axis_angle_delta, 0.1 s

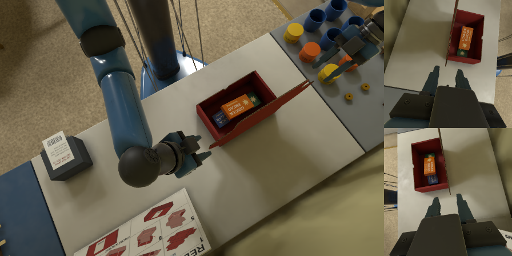R 564 -175 224, 2 58 -82, 100 -1 1, 40. L 567 247 222, 0 -58 -82, -100 1 0, 40. Base. Camera 649 -235 804, -24 12 -96, 53 85 -3

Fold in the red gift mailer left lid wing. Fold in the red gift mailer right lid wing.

right position: 0.9 0.5 0.2; rotation: 0.01 1.00 0.00 1.8
left position: 0.9 -0.5 0.3; rotation: 0.08 1.00 0.00 1.9
